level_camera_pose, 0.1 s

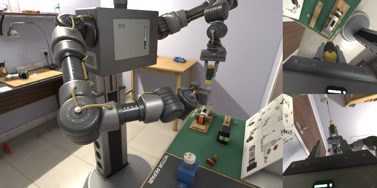R 247 257 665, 55 6 83, -84 0 55, 54. L 349 252 847, 0 100 0, -98 0 21, 33. Base. Camera 1291, 0 39 92, 100 -1 0
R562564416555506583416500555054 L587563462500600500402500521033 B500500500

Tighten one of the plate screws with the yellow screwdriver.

L587563462500600500406500466023
